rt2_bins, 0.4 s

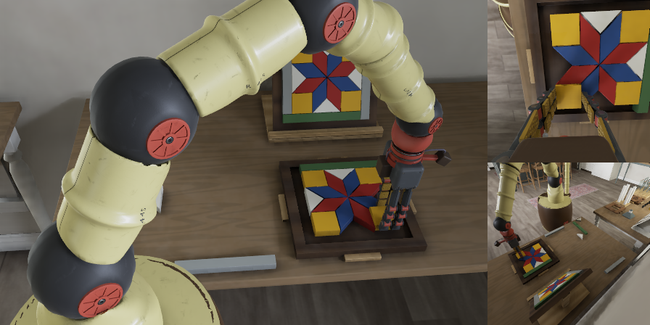R 342 -554 52, 0 1 -100, 100 0 0, 54. Base. Camera -317 -177 870, 72 -6 -70, -8 -100 0

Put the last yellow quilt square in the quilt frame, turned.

0 128 128 128 128 128 128 121 128 128 128
